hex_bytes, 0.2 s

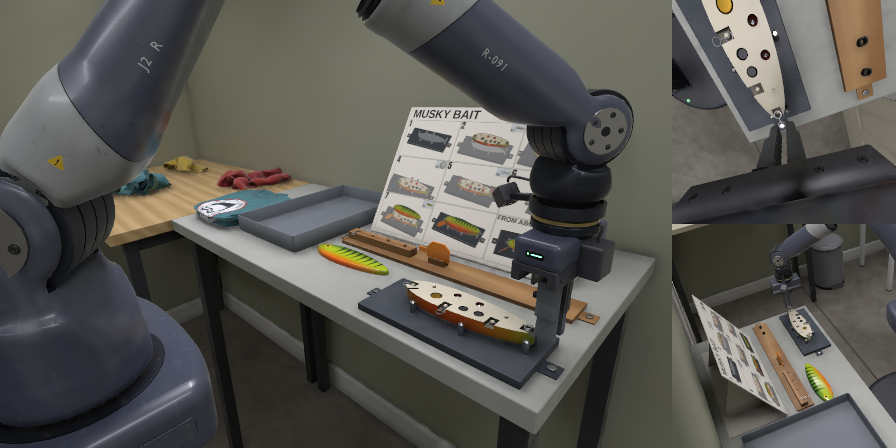R 230 278 398, 1 100 0, 79 0 61, 10. Base. Camera 332, -2 33 94, 100 6 0

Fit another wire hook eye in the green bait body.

8087FE82F800800800EEA800800800
